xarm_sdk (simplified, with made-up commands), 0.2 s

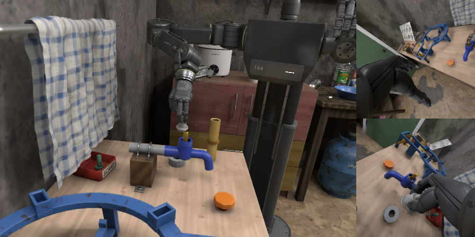R 503 -191 1024, 0 0 -100, 95 31 -1, 18, tips 13 22 104, 21 51 106, 5 54 105, -8 33 50, -18 34 45. L 411 167 1307, 0 0 -100, -100 0 0, 81, tips 13 10 103, 18 -89 104, 3 -89 105, -11 -90 102, -24 -88 86. Base. Camera 1178 146 1315, -82 -43 -36, -49 87 6
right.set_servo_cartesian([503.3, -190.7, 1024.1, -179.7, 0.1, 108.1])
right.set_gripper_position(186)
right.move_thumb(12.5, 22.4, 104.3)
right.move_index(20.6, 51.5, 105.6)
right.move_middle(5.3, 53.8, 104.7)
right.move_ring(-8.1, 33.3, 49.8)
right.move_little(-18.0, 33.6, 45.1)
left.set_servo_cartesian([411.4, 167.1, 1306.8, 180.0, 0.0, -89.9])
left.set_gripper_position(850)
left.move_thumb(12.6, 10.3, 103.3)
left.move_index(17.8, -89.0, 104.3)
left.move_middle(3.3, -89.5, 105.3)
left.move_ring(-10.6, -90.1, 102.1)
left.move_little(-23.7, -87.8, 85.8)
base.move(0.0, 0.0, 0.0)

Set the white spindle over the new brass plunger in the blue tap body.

right.set_servo_cartesian([547.4, -159.9, 1073.4, -180.1, 0.1, 112.1])
right.set_gripper_position(31)
right.move_thumb(13.5, 35.4, 100.3)
right.move_index(18.6, 44.5, 102.7)
right.move_middle(5.3, 47.8, 102.7)
right.move_ring(-8.2, 34.3, 48.4)
right.move_little(-18.0, 34.6, 43.1)
left.set_servo_cartesian([411.1, 166.9, 1306.8, 179.9, 0.0, -89.9])
base.move(0.1, 0.0, 0.0)
